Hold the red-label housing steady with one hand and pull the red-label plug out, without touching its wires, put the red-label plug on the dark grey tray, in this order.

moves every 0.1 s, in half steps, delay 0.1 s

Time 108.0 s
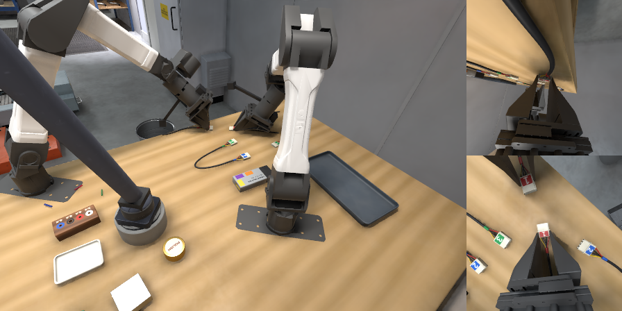C540 R513615425459591501514505599020 L483615425570571496492513599022

hold
R579550483490504452500 L418562467480488539500
R560512482495506468500 L435546475485490530500
R549466471497508483500 L454528485489492523500
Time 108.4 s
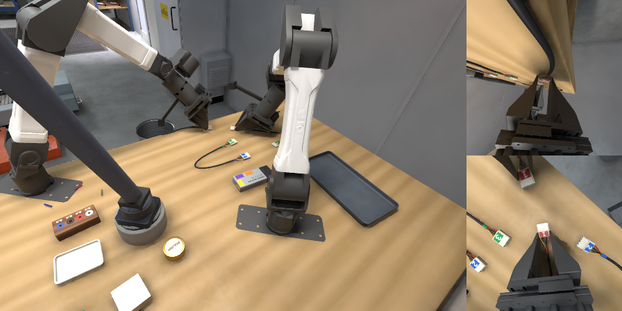C540 R513615425459591501514504599020 L483615425570571496492513599022

R545424457498512496500 L474508492495496514500
R557400433499520507500 L499486499500500503500
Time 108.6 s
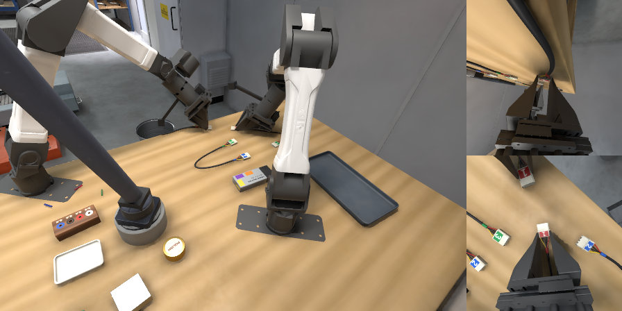C540 R516614424464593502515504599020 L483615425570571496493513599022

R561388412502526515500 L521470504507504493500
R574408394502530515500 L531478499507508490500
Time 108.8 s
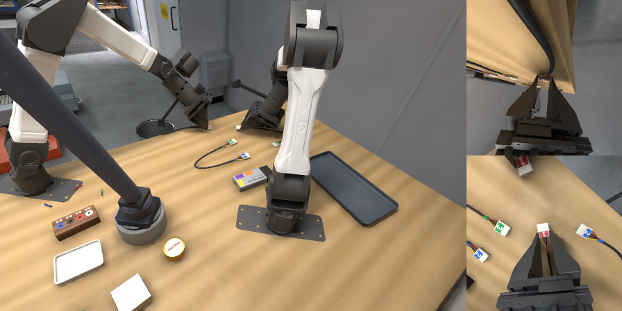C540 R521607421462593506521502598020 L484615424570571495493514599022

R585440380498532514500 L535492495505510491500
R595470375495532512500 L534508488504510493500
